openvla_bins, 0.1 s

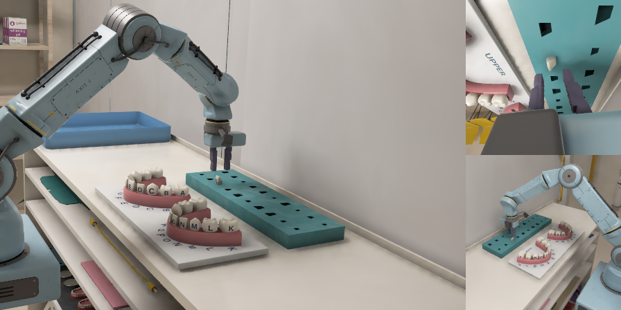R -45 29 1531, -5 98 21, 87 -6 49, 28. Base. Camera 471, 6 -97 -23

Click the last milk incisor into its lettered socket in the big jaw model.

128 130 129 129 128 128 100 128 128 128
